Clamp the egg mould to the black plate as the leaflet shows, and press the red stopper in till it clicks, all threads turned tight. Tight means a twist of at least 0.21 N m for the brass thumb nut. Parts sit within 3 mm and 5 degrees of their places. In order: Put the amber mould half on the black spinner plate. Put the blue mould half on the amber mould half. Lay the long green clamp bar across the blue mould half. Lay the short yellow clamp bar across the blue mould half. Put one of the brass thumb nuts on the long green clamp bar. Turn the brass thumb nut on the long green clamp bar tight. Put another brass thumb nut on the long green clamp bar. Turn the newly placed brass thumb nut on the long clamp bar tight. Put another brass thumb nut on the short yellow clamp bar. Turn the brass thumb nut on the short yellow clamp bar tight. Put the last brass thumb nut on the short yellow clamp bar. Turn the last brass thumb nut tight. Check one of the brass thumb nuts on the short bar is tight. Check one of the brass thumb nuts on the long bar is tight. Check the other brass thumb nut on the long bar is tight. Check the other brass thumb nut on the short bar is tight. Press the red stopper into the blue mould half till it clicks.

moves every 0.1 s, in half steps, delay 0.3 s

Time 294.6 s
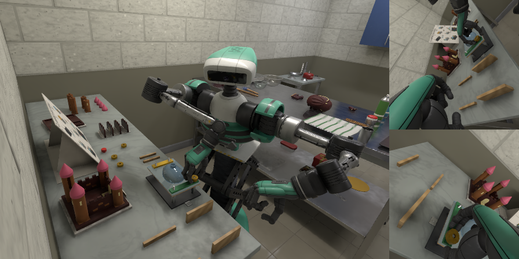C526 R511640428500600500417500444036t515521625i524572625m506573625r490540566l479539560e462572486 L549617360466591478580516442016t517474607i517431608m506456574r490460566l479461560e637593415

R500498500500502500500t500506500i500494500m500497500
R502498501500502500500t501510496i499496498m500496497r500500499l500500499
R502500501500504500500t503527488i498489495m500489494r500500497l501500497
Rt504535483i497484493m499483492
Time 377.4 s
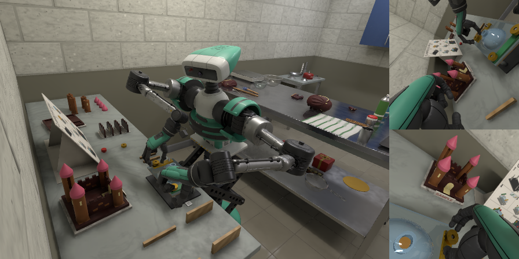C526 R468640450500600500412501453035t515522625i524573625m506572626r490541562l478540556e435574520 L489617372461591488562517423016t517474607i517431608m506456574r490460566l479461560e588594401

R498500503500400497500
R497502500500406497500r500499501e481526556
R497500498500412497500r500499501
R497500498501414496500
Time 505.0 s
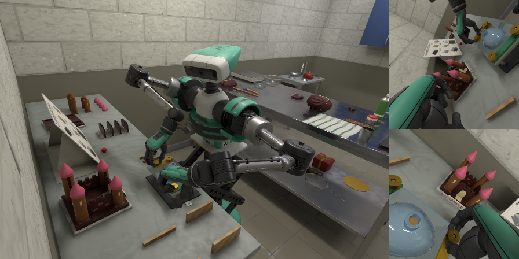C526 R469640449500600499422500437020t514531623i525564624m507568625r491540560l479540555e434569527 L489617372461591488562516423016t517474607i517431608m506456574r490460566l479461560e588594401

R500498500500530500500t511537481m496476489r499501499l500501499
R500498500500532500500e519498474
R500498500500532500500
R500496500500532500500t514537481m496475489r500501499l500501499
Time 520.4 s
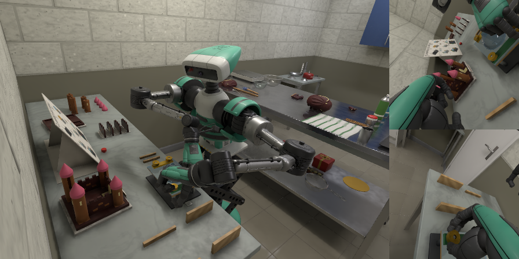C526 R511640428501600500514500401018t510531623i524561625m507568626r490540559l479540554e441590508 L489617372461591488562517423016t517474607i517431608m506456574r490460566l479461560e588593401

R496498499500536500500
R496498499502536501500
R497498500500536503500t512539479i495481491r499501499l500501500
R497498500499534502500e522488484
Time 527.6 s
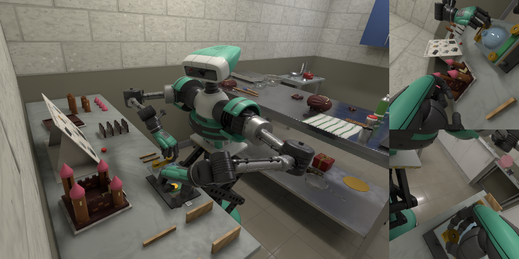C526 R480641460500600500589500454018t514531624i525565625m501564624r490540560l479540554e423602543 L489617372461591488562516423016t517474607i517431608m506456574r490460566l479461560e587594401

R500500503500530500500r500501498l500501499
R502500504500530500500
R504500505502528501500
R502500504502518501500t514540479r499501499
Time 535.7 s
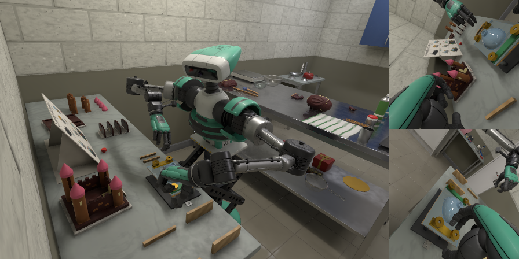C526 R469628466486598486556496417045t515517624i524577625m506577625r490541566l478539560e422592565 L489617373461591488562517423016t517474607i517431608m506456574r490460566l479461560e588593401

R407514541489498512500
R404518541493498510500
R403518540496498509500
R406518539497496508500
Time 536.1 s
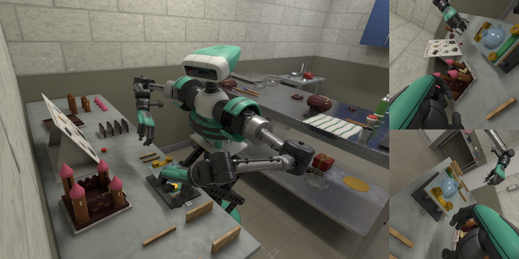C526 R448629475474593473559493419045t515517624i524577625m506577625r490541566l478539560e427596587 L489617373461591488562517423016t517474607i517431608m506456574r490460566l479461560e588593401

R407520538499496504500
R405524537503498502500e509496514
R405524537506498502500
R409526535509498502500
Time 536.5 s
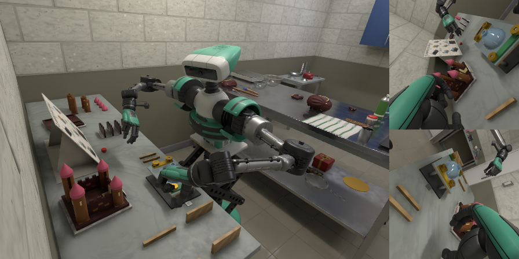C526 R427633484469589468561493421045t515517624i524577625m506577625r490541566l478539560e434598599 L489617373461591488562516423016t517474607i517431608m506456574r490460566l479461560e588593401

R418532533511498498500
R436536525512498497500
R455536516510500497500
R478524509
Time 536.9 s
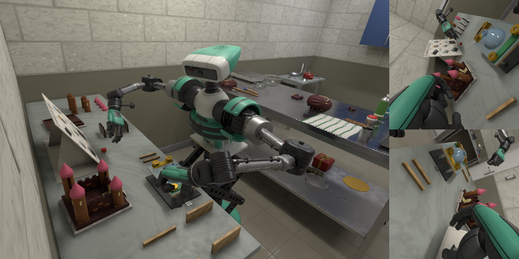C526 R406638493468590471562496422045t515517624i524577625m506577625r490541566l478539560e435598600 L489617373461591488562516423016t517474607i517431608m506456574r490460566l479461560e588593401

R495508504503500500500
hold
hold
R493512500
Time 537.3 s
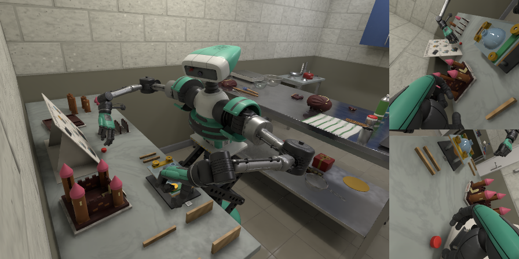C526 R396646497471593476563500422045t515517624i524577625m506577625r490541566l479539560e433600597 L489617372461591488562516423016t517474607i517431608m506456574r490460566l479461560e588593401

R487528500499500502500
R490538500
R494540501
R499534502
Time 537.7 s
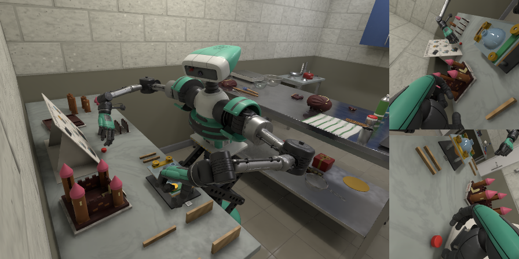C526 R396647497471593477563500422045t515517624i524577625m506577625r490541566l478539560e433600597 L489617373461591488562516423016t517474607i517431608m506456574r490460566l479461560e588593401

R500528500
R500514500
hold
hold
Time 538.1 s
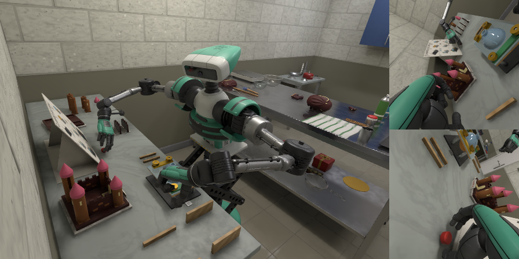C526 R394655497471593476563500422045t515517624i524577625m506577625r490541566l478539560e432602596 L489617373461591488562516423016t517474607i517431608m506456574r490460566l479461560e588593401

hold
R500500500t500506500i500496500m500494500
Rt500511500i500490500m500489500
Rt500512500i500489500m500488500
Rt500510500i500489500m500488500
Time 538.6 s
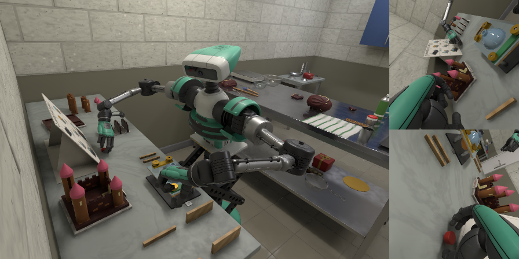C526 R394657497470593476563500422045t515517624i524577625m506577625r490541566l478539560e432602596 L489617373461591488562516423016t517474607i517431608m506456574r490460566l479461560e588593401

Rt500509500i500490500m500495500
Rt500498500i500496500m500500499
Rt500501499i499501500m500498499
Rt501507498i499500499m500495498r500500499l500500499
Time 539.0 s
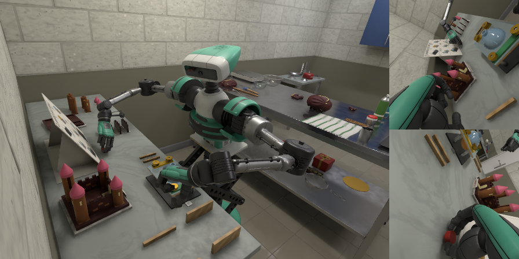C526 R394657497470593476563500422020t515529624i524564625m506564626r490541566l478539560e432603596 L489617373461591488562516423016t517474607i517431608m506456574r490460566l479461560e588593401

Rt501509498i499499499r500500497l501500497
hold
Ri500497499r500500497
Rm500495498r500500497l501500498
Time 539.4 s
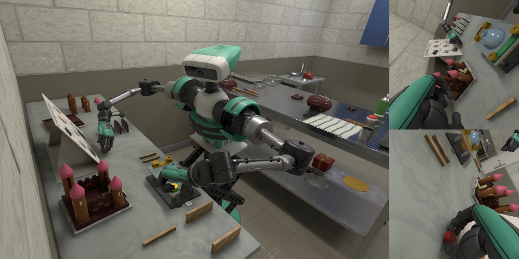C526 R394657497470593476563500422019t515529624i524564625m506563625r490541565l478539559e432603596 L489617373461591488562516423016t517474607i517431608m506456574r490460566l479461560e588593401

Rt500508498l500500498
Rr500500497l500500498
Rr500500497l500500498
R500490500l500501498
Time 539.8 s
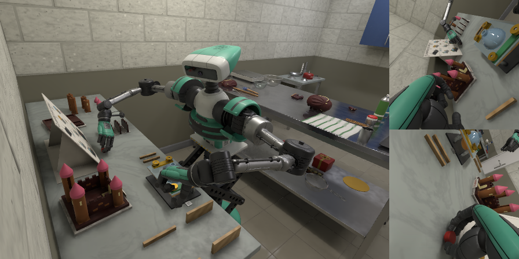C526 R394657497470593476563500422019t516529624i524563625m506563625r490541561l479539556e432603596 L489617373461591488562516423016t517474607i517431608m506456574r490460566l479461560e588593401

R500472500t500509498r500501497l500501498
R511454496l500501498
R529442484497500500500i499497499m500494498
R550438470496498502500r499501499l500501499e499480502
R568444459494496501500
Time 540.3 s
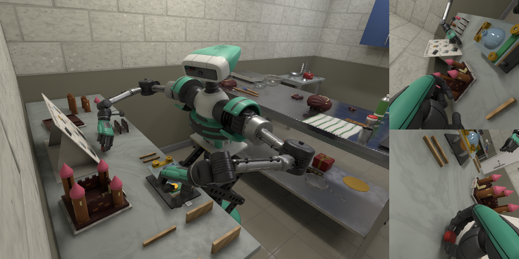C526 R394654497470593476563500422018t516529624i524563625m506563625r490541558l479540553e432602596 L489617373461591488562516423016t517474607i517431608m506456574r490460566l479461560e588593401

R580452450496496499500t500510497r499502499
R587458447496496499500
R590464447496496499500i500496499
R591466445497496500500
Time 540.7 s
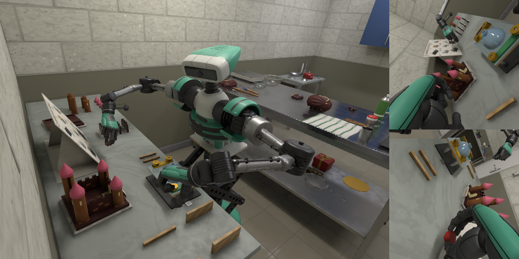C526 R404642491470592473564499423018t516529624i523563625m506563625r490542556l478541551e432599597 L489617373461591488562516423016t517474607i517431608m506456574r490460566l479461560e587594401

R589468444497496500500
R589470444497496500500e479486452
R589472444497496500500e479482442
R592474444498496499500e479486432
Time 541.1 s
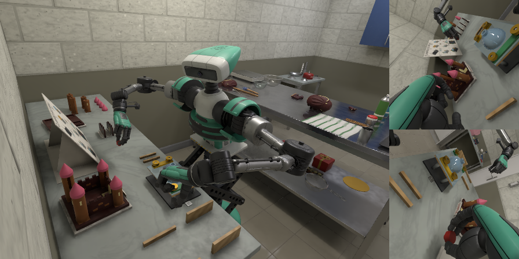C526 R423634479471591470566497425018t516530624i524563625m506563625r490543556l478542551e429598591 L489617373461591488562516423016t517474607i517431608m506456574r490460566l479461560e587594401

R592474444498496499500e481484421
R592474444500496500500e485480414
R591476445500496500500e491476408
R589480444501496498500e497476403
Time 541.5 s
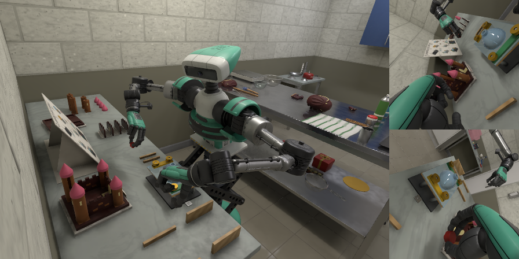C526 R442628466472591469568496427018t516530624i524563625m506563625r490543556l478542551e424595578 L489617373461591488562516423016t517474607i517431608m506456574r490460566l479461560e588593401

R590480443503496500500e503472402
R593482442503496500500
R589488444503498500500
R583496449504498498500
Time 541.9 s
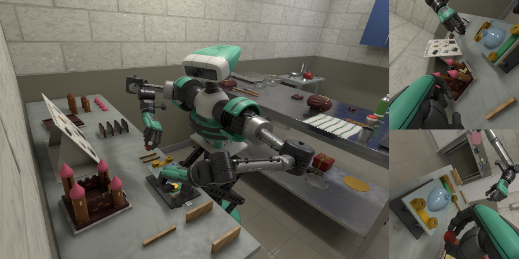C526 R462623453473591469570496429018t516530624i524563625m506563625r490543556l478542551e422590559 L489617373461591488562516423016t517474607i517431608m506456574r490460566l479461560e588594401

R567506457503498500500
R546522472503498500500e520494450
R525524486
hold
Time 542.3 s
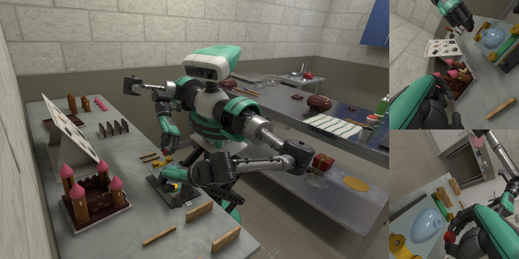C526 R481620441474592471572498430018t516530624i524563625m506563625r490543556l478542551e425585537 L489617372461591488562516423016t517474607i517431608m506456574r490460566l479461560e588593401

R500502500
hold
Rm500493497
R499504504
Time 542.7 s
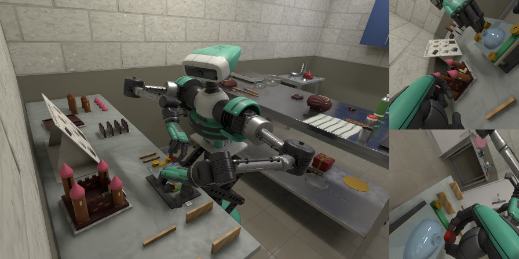C526 R488624436475593473572499431018t516530624i524563625m506563625r490543556l478542551e428584529 L489617372461591488562516423016t517474607i517431608m506456574r490460566l479461560e588593401

R498512513499500502500
R496512515499500504500
hold
R500500503
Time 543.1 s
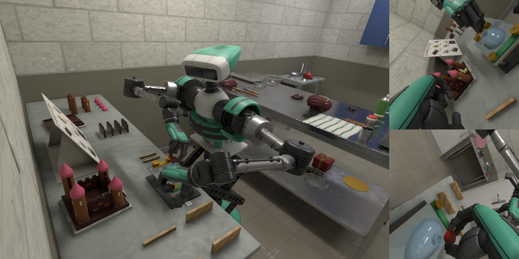C526 R488625437475593472572499431018t516530624i524563625m506562625r490543556l478542551e428585530 L489617372461591488562516423016t517474607i517431608m506456574r490460566l479461560e588593401

hold
hold
R500502500501500498500
R500506500504500498500
R500510500
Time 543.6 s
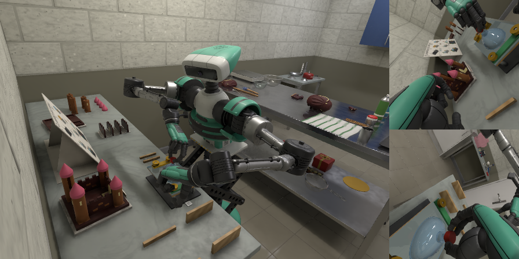C526 R487626439473592472572500431018t516529624i524563625m506562625r490543556l478542551e427585531 L489617372461591488562516423016t517474607i517431608m506456574r490460566l479461560e588593401

R500510500
R500510500
R502508501
R502506501
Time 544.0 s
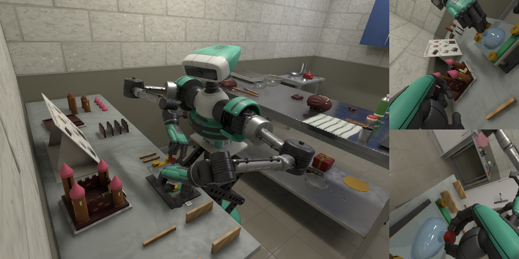C526 R487627439474593474572501431018t516529624i524563625m506562625r490543556l478542551e427586530 L489617373461591488562516423016t517474607i517431608m506456574r490460566l479461560e588593401

hold
hold
hold
Rt501519494i499493498m499489495r500500501
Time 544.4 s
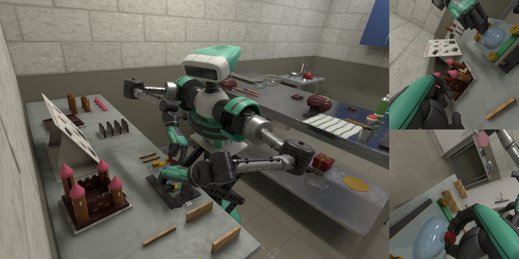C526 R487629438474593474572501431018t515530624i524563625m506562625r490543556l478542551e427586530 L489617372461591488562516423016t517474607i517431608m506456574r490460566l479461560e588593401

Rt503531488i498487496m499483492l501500501
R499502502t504534485i497486495m499482491
R499506502i497486495m499481491
R500512500i497485495r500500499l500500499
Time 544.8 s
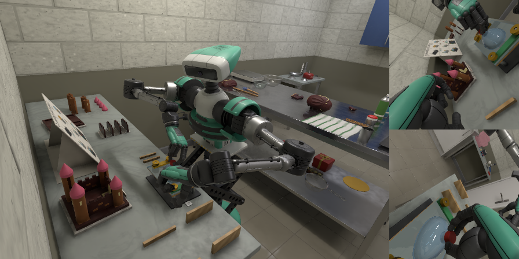C526 R487629438474593474572501431018t515530624i524562625m506562625r490543556l478542551e427586530 L489617372461591488562516423016t517474607i517431608m506456574r490460566l479461560e588593401

R498516499
R497520498
R497524498
R497524498t504534485i498484494m501483492
